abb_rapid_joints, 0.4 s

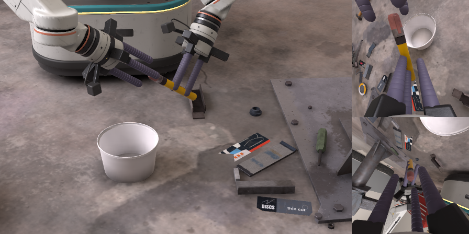R joints 87 15 61 65 -1 -61 18, 623 107 251, -28 74 -61, 3 -63 -77, 52. L joints 114 32 14 114 -40 26 -64, 589 182 188, 51 -43 -75, -81 -52 -26, 27. Torso joints 163. Camera 1796 113 888, -84 4 -54, 5 100 0
T_ROB_R: MoveAbsJ [86.6,14.9,60.9,64.7,-0.6,-61.0,18.4], vmax, fine, tool0;
T_ROB_R: g_MoveTo 51.9;
T_ROB_L: MoveAbsJ [114.4,32.4,14.4,114.3,-40.4,25.9,-64.5], vmax, fine, tool0;
T_ROB_L: g_MoveTo 26.6;
Set_torso [162.7];

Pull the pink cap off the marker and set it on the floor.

T_ROB_R: MoveAbsJ [85.1,13.0,60.6,64.1,-1.3,-58.0,17.1], vmax, fine, tool0;
T_ROB_L: g_MoveTo 0.0;
